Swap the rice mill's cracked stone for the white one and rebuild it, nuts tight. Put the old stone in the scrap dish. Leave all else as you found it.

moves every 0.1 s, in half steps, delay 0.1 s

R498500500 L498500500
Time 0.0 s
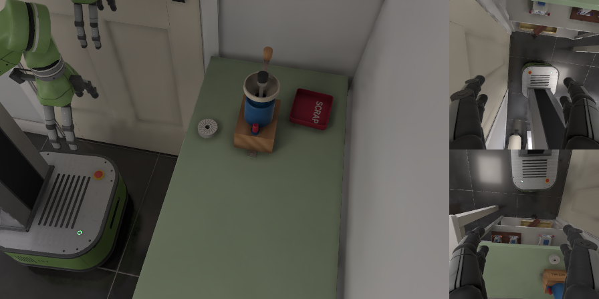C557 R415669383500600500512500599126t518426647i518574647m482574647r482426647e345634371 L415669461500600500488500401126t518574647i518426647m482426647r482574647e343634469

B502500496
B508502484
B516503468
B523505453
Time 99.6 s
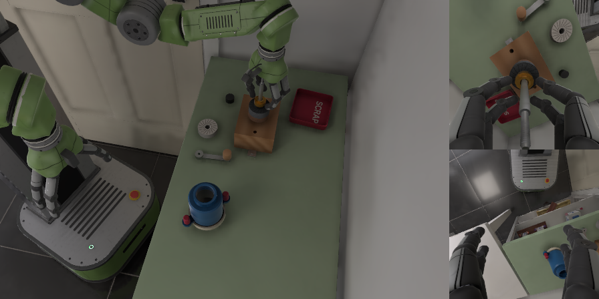C557 R423669345500600500554500584126t518426647i518574647m482574647r482426647e353635364 L524693419499600500438500579038t518527647i518472647m482480645r482520645e450644437

L503498482500618498500m500496501r500504501
L499498482500618498500
L493498482500620500500
L491498484500620500500
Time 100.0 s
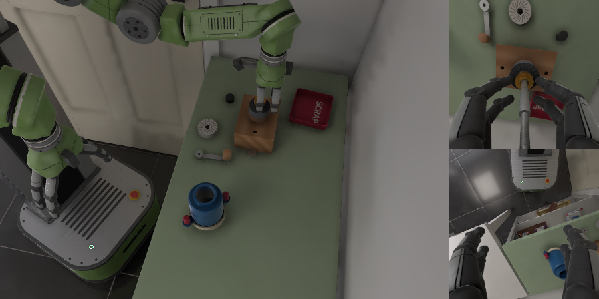C557 R423669345500600500554500584126t518426647i518574647m482574647r482426647e353635364 L525693415500600500522500598037t519526647i518474647m482475646r482525646e451642435

L489498485500620500500
L485498487500620500500m500499500
L480498491500620500500
L480498495500620500500
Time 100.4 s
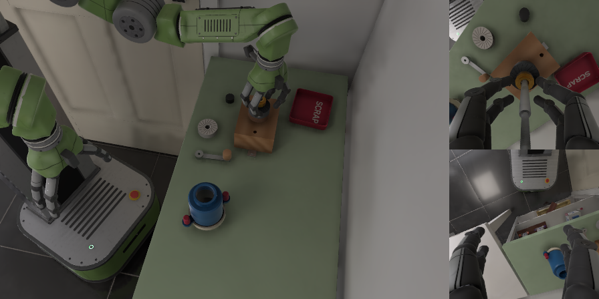C557 R423669345500600500554500584126t518426647i518574647m482574647r482426647e353635364 L523693412499600500590500544037t519526647i518474647m482475646r482525646e450640434

L480498499500620500500
L480498503500618500500
L482498507500618500500
L481498511500620500500
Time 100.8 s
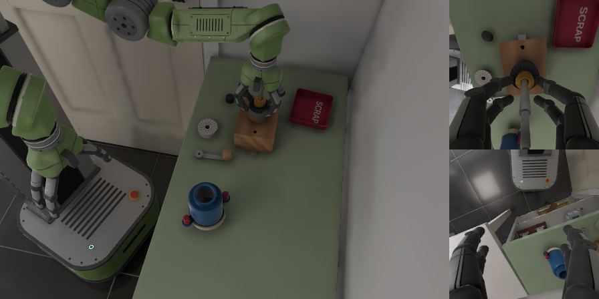C557 R422669345500600500554500584126t518426647i518574647m482574647r482426647e353635364 L519693412500600501591500458037t519526647i518474647m482474646r482525646e446639435

L485498513498620500500
L489500516500620500500
L493498520500618500500
L497498520500620500500
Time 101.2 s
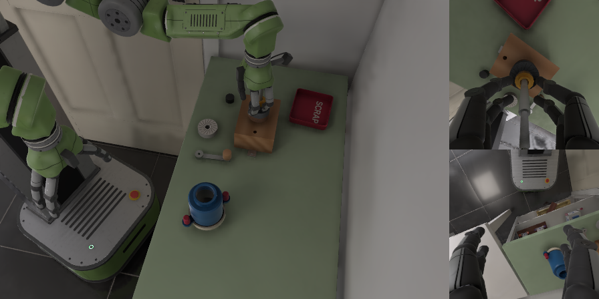C557 R422669345500600500554500584126t518426647i518574647m482574647r482426647e353635364 L516693415500600500524500403037t519526647i518474647m482474646r482525646e443637436

L501498518500620500500
L503498516500614500500
L503500514500594500500
L504500508500570500500t500497500i500503500m500502500r500498500
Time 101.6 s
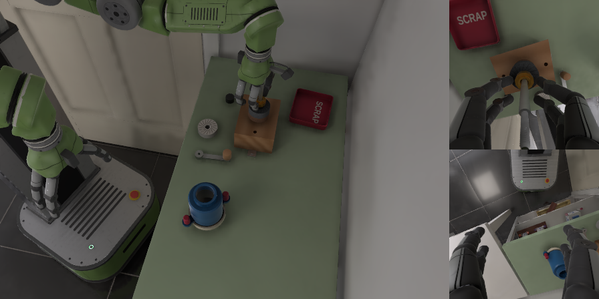C557 R422669345500600500554500584126t518426647i518574647m482574647r482426647e353635364 L517693419500600500442500418037t519526647i518474647m482474646r482525646e442634438

L502498504500538500500t500492500i500508500m500508500r500493500
L500496502500514500500t500488500i500512500m500511500r500489500
Lt500488500i500512500m500511500r500489500
Lt500493497i500511496m500508497r500492497
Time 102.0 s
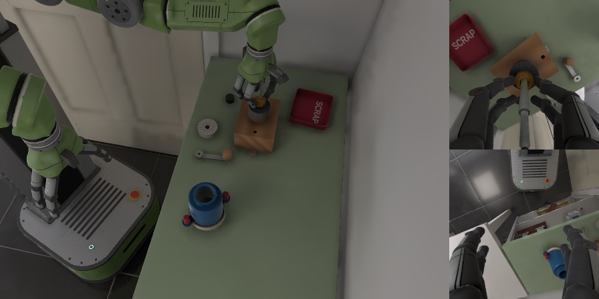C557 R423669345500600500554500584126t518426647i518574647m482574647r482426647e353635364 L518693420500600500424500435026t519521648i518478648m482482646r482518646e443632438

L498500500t500478489i500533483m500526486r500475486
Lt500465478i500549465m500539471r500461471
Lt500461475i500552460m500536471r500464471
Lt500460475i500553460m500535473r500465474
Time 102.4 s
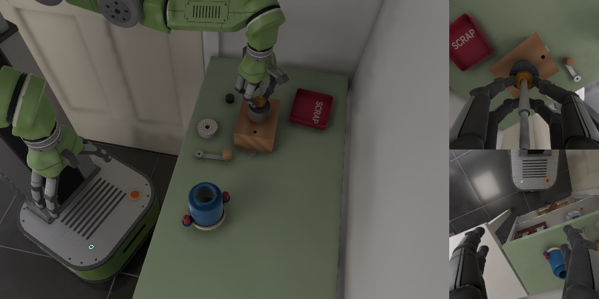C557 R423669345500600500554500584126t518426647i518574647m482574647r482426647e353635364 L518693420500600500424500435023t519519646i518480647m482495640r482505640e443632438

hold
L498496500m500535474
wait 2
L496496496500476498500
L492496492500446498500
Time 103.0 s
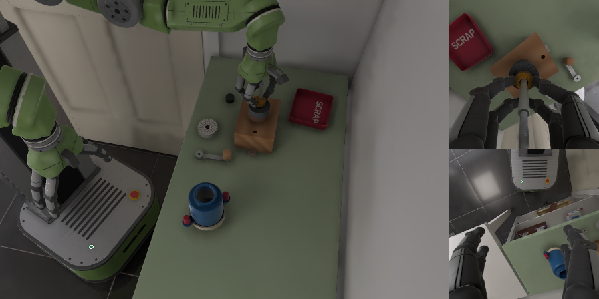C557 R423669345500600500554500584126t518426647i518574647m482574647r482426647e353635364 L518693419500600500425500433023t519519646i518480647m482495641r482504640e443632438

L491496488500416500500
L491496484500394500500
L495496482500382500500
L499496482500380500500
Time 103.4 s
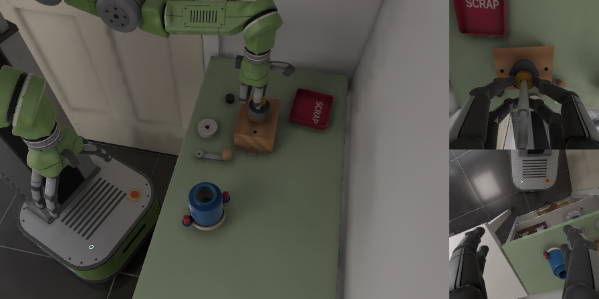C557 R423669345500600500554500584126t518426647i518574647m482574647r482426647e353635364 L516693417500600500483500402023t519519646i518480647m482495641r482504640e442635437

L501496482500380498500
L505496484500380498500
L509496486500380500500
L511496488500380500500
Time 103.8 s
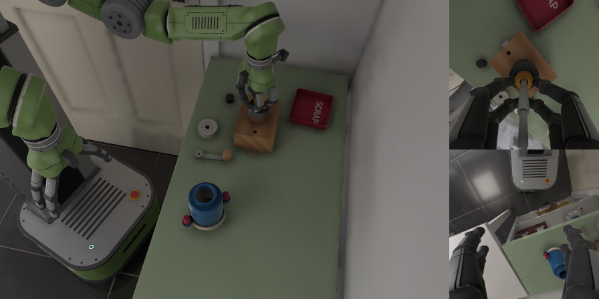C557 R423669344500600500554500584126t518426647i518574647m482574647r482426647e353635364 L517693413500600500566500425023t519519646i518480647m482495641r482504640e443638436

L512496493500380498500
L514496497500380498500
L514496501500380500500
L514496505500378500500
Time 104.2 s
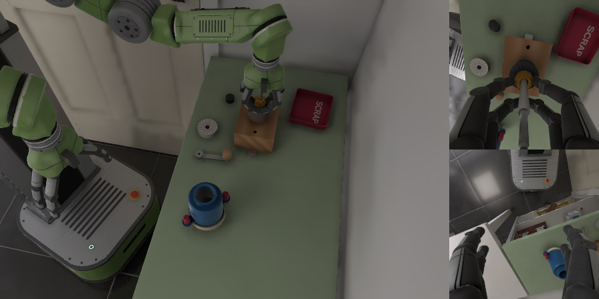C557 R423669345500600500554500584126t518426647i518574647m482574647r482426647e353635364 L521693411500600500600500504023t519519646i518480647m482495641r482504640e447640434

L512496509500380500500
L510496510500380500500
L505496514500378500500
L503496516500378500500
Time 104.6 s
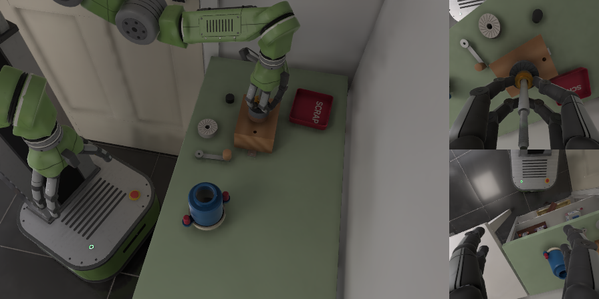C557 R423669345500600500554500584126t518426647i518574647m482574647r482426647e353635364 L525693413500600500559500581023t519519646i518480647m482495641r482504640e451641434

L499496516500380500500
L495496518500380500500
L491496516500380500500
L487496515500380500500
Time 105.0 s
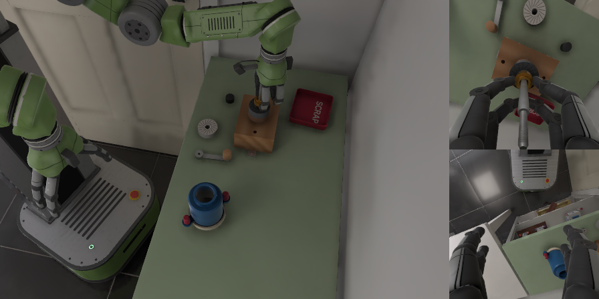C557 R423669345500600500554500584126t518426647i518574647m482574647r482426647e353635364 L525693417500600500474500597023t519519646i518480647m482495641r482504640e451643436

L483496513500378500500
L482496509500378502500
L480496505498380500500
L480496503498384500500
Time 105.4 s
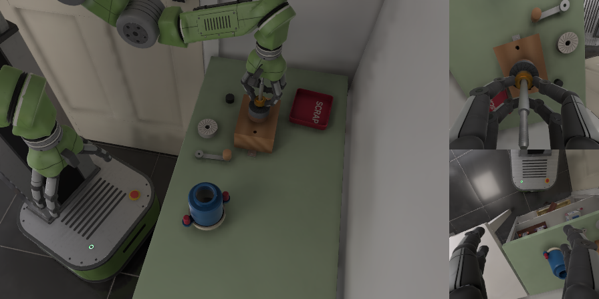C557 R423669345500600500554500584126t518426647i518574647m482574647r482426647e353635364 L523693420500600500408500540023t519519646i518480647m482495641r482504640e449647437

L482496499500404500500
L486496497500430500500t500469483i500544473m500528481r500472481
L492496498500464500500t500489496i500517494m500511495r500489495
L496496498500494500500t500501500i500500501m500500501r500500501
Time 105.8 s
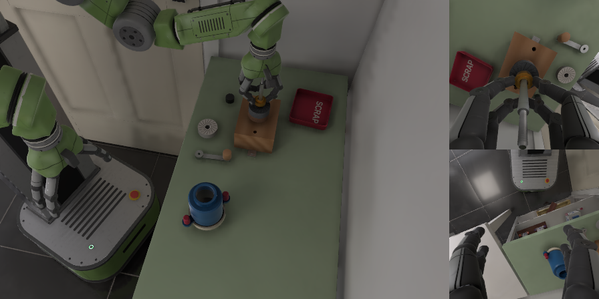C557 R423669345500600500554500584126t518426647i518574647m482574647r482426647e353635364 L520693421500600500402500478023t519519646i518480647m482495641r482505641e447650438

L502498498500526500500t500501500i500499500m500499500r500501500
L506498500498552500500t500501500i500499500m500499499r500501499
L510498498500582500500t500502500i500499499m500499499r500501499
L514498497500608500500t500505500i500496499m500493501r500507501
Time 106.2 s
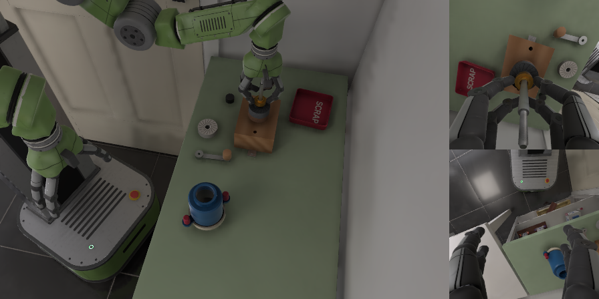C557 R422669345500600500554500584126t518426647i518574647m482574647r482426647e353635364 L521693420500600500400500504029t519522647i518477647m482493642r482507642e447649438

L514498495500618500500t500506499i500495499m500487503r500513503
L512498491500620500500t500504500i500497500m500486504r500515504
L509498486500620500500t499500500i500499500m500489503r500512503
L507498484500620500500t500499500i500501500m500493502r500507502
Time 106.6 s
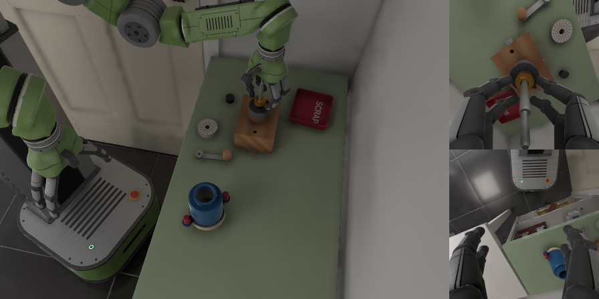C557 R423669345500600500554500584126t518426647i518574647m482574647r482426647e353635364 L524693419500600500438500579039t519527646i518473647m482480645r482520645e450646437

L503498484500620498500t500499500m500496501r500504501
L499498482500620500500
L493498482500618500500
L491498484500620500500m500499500
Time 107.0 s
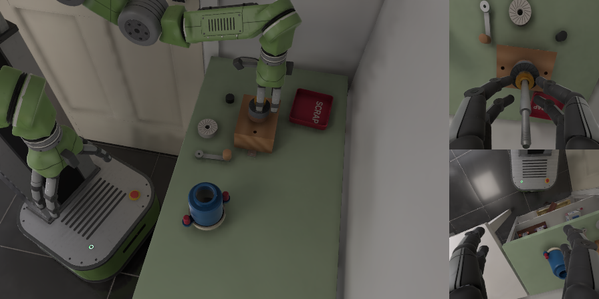C557 R423669345500600500554500584126t518426647i518574647m482574647r482426647e353635364 L525693415499600500523500597037t519526646i518473647m482475646r482525646e452643435

L487498485500620500500
L485496487500620500500
L480498491500618500500
L480498495498618500500
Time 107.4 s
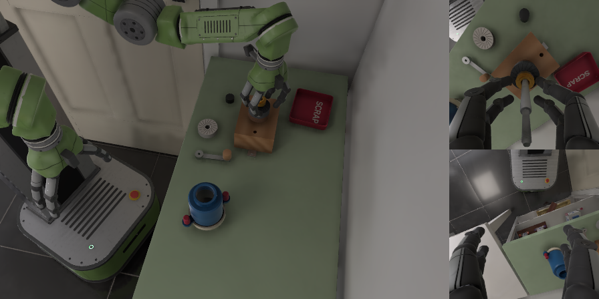C557 R423669345500600500554500584126t518426647i518574647m482574647r482426647e353635364 L523692412500600501590500544037t519526646i518473647m482474646r482525646e450641434

L480500499500620500500
L480498503500620500500
L480498507500620500500
L483498511500620500500
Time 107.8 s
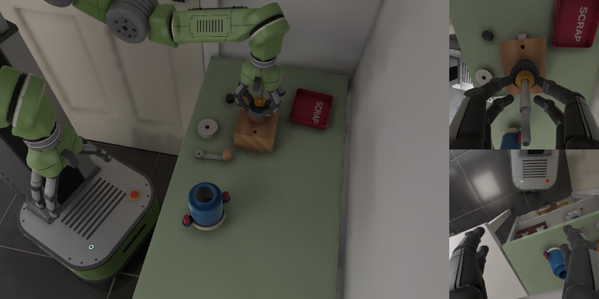C557 R422669345500600500554500584126t518426647i518574647m482574647r482426647e353635364 L519692412500600500591500458037t519526646i518473647m482474646r482525646e446640434

L485498513500620500500
L489498516500620500500
L493500518500618500500
L497498520500620500500
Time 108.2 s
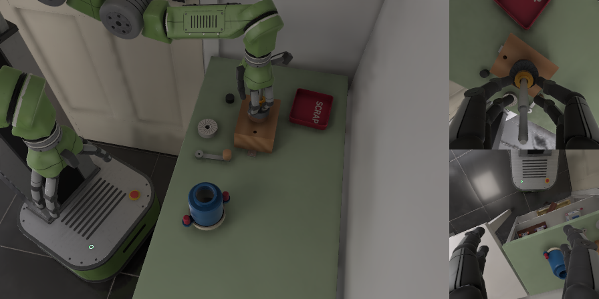C557 R422669345500600500554500584126t518426647i518574647m482574647r482426647e353635364 L516692415500600500523500403037t519526646i518473647m482474646r482525646e443639436

L501498518500618500500
L503498516500616500500
L505498514500594500500
L504498510500570500500t500497500i500503500m500502500r500498500
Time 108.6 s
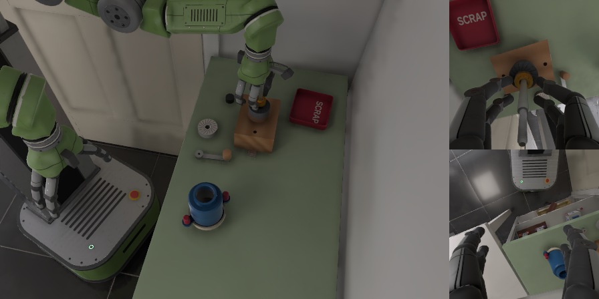C557 R422669345500600500554500584126t518426647i518574647m482574647r482426647e353635364 L517692418500600500442500418037t519526646i518473647m482474646r482525646e442636438

L502498504500538500500t500492500i500508500m500508500r500493500
L500498502500514500500t500488500i500512500m500512500r500489500
L498498500t500488500i500512500m500512500r500489500
Lt500493497i500511496m500508497r500492497
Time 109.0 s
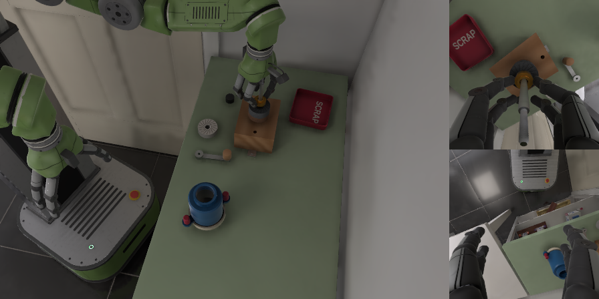C557 R422669345500600500554500584126t518426647i518574647m482574647r482426647e353635364 L518692419500600500424500435026t519520648i518478648m482483647r482518646e443634438

Lt500478489i500533483m500526486r500475486
L498500500500500500500t500466478i500550465m500539470r500461471
L498498500500496500500t500462475i500553460m500536470r500464471
L496498498500476500500t500460475i500554460m500535472r500464473
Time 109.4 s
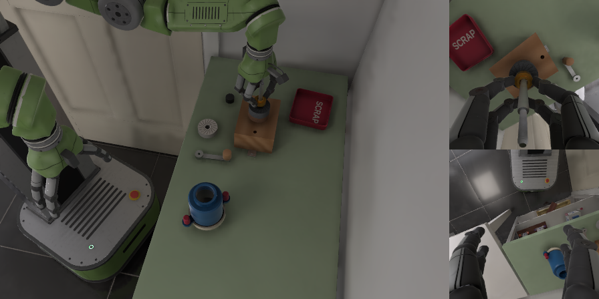C557 R423669345500600500554500584126t518426647i518574647m482574647r482426647e353635364 L518693419500600500424500435023t519518646i518479647m482496640r482505640e443634438

L492496494500448500500m500535473r500465474
L492496490500416498500t500461476
L493496486500394498500
L495496484500382500500
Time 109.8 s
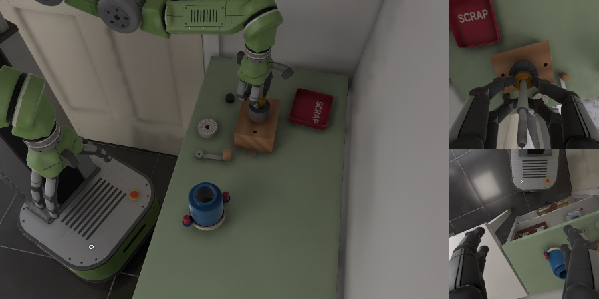C557 R422669344500600500554500584126t518426647i518574647m482574647r482426647e353635364 L516693417500600500462500408023t519518646i518479647m482495641r482505640e442636438

L497496482500380500500
L501496484500380500500
L505496484500378500500
L509496486500378500500
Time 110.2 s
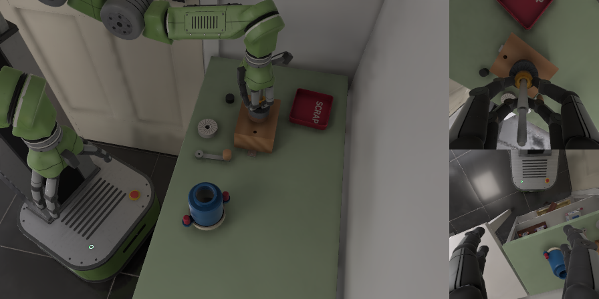C557 R423669344500600500554500584126t518426647i518574647m482574647r482426647e353635364 L517693414500600500548501412023t519518646i518479647m482496641r482505640e443639436

L510496490500380498500
L512496495500380498500
L512496497500380500500
L512496501500378500500
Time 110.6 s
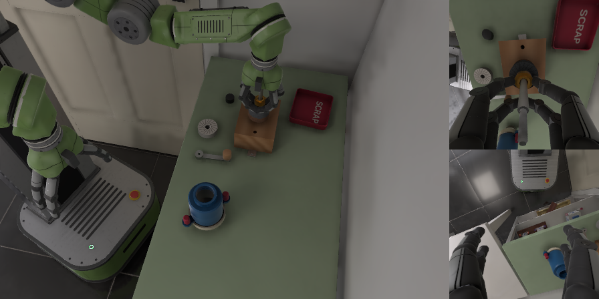C557 R423669344500600500554500584126t518426647i518574647m482574647r482426647e353635364 L520692411500600500598500482023t519518646i518479647m482496641r482505640e447641434

L512496505500378500500
L510496508500380500500
L508496510500380500500
L505496512500378500500
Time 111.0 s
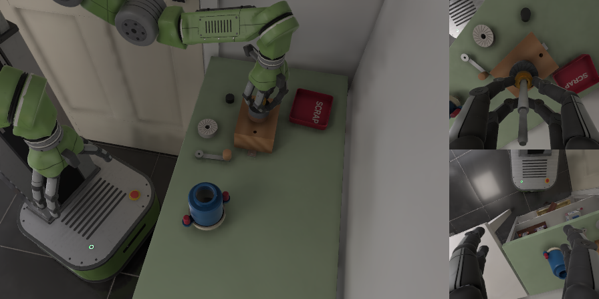C557 R423669345500600500554500584126t518426647i518574647m482574647r482426647e353635364 L524692413500600500576500565023t519518646i518479647m482496641r482505640e450642434

L503496514500378500500
L499496516500380500500
L495496516500380500500
L491496516500380500500
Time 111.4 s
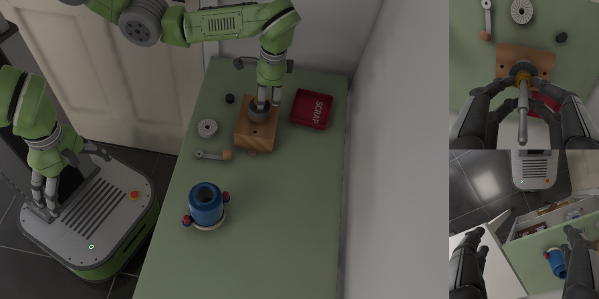C557 R423669345500600500554500584126t518426647i518574647m482574647r482426647e353635364 L525692417500600500496500600023t519518646i518479647m482496641r482505640e452644435

L487496515500378500500
L485498511500378500500
L484498509498380502500
L480496505498380500500
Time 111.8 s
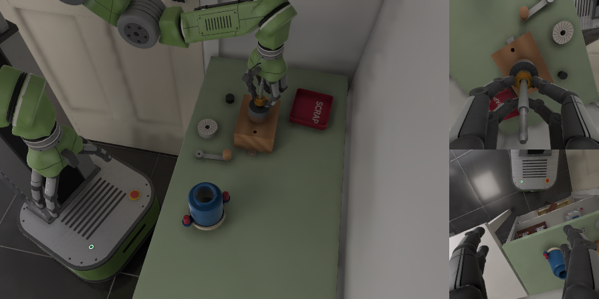C557 R422669345500600500554500584126t518426647i518574647m482574647r482426647e353635364 L523692420500600500419500559023t519518646i518479647m482496641r482505640e450647437

L480496503500384500500
L484494499500404500500
L486494499500430500500
L492494500500462500500
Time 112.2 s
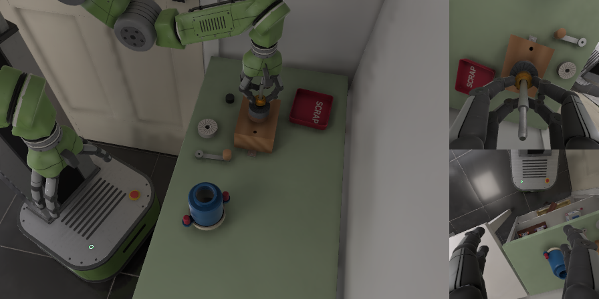C557 R422669344500600500554500584126t518426647i518574647m482574647r482426647e353635364 L520691420501600500401501487023t519518646i518479647m482496641r482505640e448649438

hold
hold
hold
hold
L498488500t499466481i501549468m500530479r500471480
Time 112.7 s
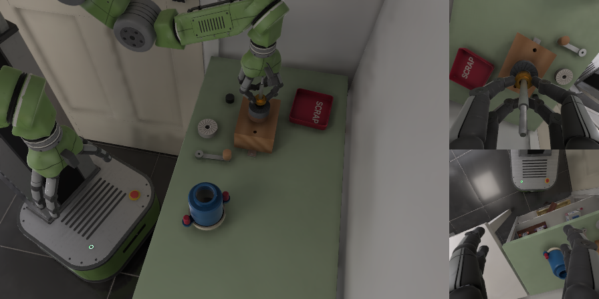C557 R423669345500600500554500584126t518426647i518574647m482574647r482426647e353635364 L520691420500600500403500476023t519518646i518479647m482496641r482505640e447650438

L498476500t499471486i501543476m500524486r500477487
L498464500t499477490i501536483m500517491r500484492
L496456500t500480491i501532485m500513493r500487494
L498442500t500481493i501529488m500511495r500490496
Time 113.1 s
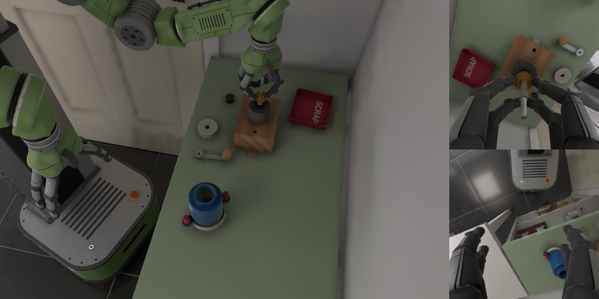C557 R423669345500600500554500584126t518426647i518574647m482574647r482426647e353635364 L520687420500600500403500476024t518518646i518479647m482495642r482505641e448648437

L498434500t500483493i501527489m500509496r500492496
L498430500t500484494i501525490m500508497r500493497
L496434500i501524491m500507497r500494497
L496446500t500485494i501523491m500506497
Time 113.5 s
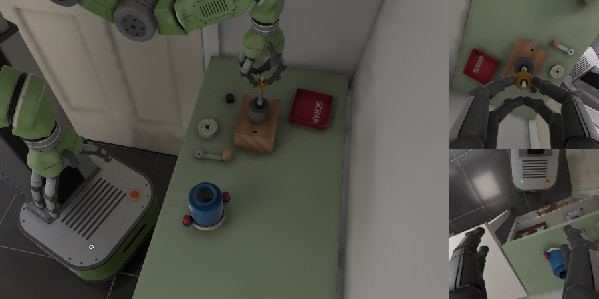C557 R423669345500600500554500584126t518426647i518574647m482574647r482426647e353635364 L520674420500600500403500476024t518519647i518479647m482494642r482506642e449640437

L498464500t500485495i501522492r500495498
L500480500i501522492m500505497
Li501522492r500496498
Li501521492m500505498
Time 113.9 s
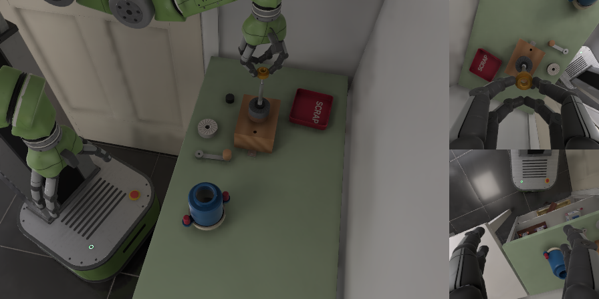C557 R422669345500600500554500584126t518426647i518574647m482574647r482426647e353635364 L519666420500600500403500476025t518520647i518479647m482494642r482506642e449632437

Lt500485495
hold
Lm500505498
hold
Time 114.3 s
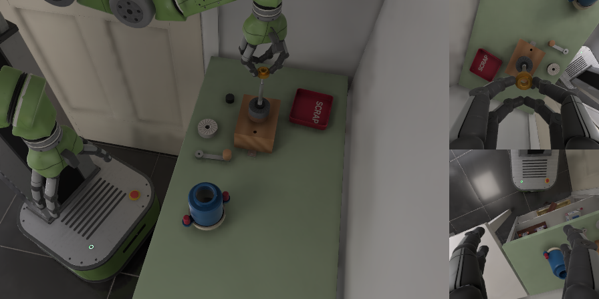C557 R423669345500600500554500584126t518426647i518574647m482574647r482426647e353635364 L520666420500600500403500476025t518520647i518479647m482494643r482506642e450632437

hold
L498486502
L496478506500502500500
L497490522500512500500
L496512542500524500500
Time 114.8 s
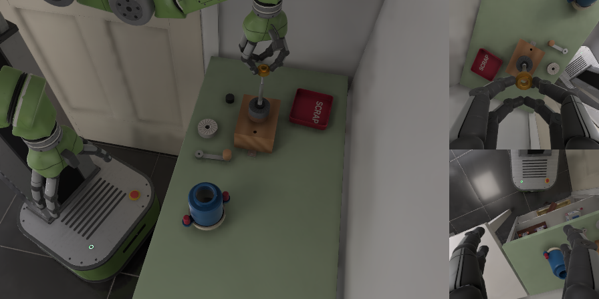C557 R423669345500600500554500584126t518426647i518574647m482574647r482426647e353635364 L520664421500600500403500477025t518520647i518479647m482494643r482506642e449629437

L497532566498538500500
L496546584498550502500
L498556592500554502500
L498564590500552500500
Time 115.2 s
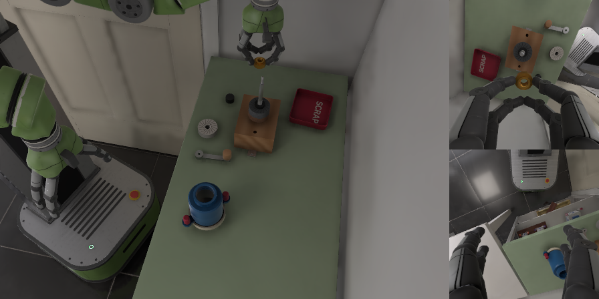C557 R422669345500600500554500584126t518426647i518574647m482574647r482426647e353635364 L519670434500600499400500503025t518520647i518479647m482494643r482506642e447633443

L499572576500546500500
L495584562500538500500
L496592542500526498500
L497594526500516498500
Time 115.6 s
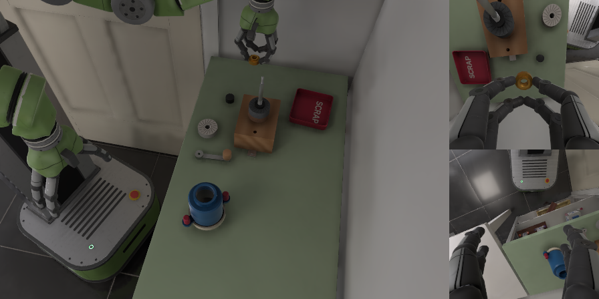C557 R423669345500600500554500584126t518426647i518574647m482574647r482426647e353635364 L519686451498600499407499537025t518520647i518479647m482494643r482506642e445640450

L497590512502508498500
L498586502i499520493m500504498r500496499
L498578498
L496570498
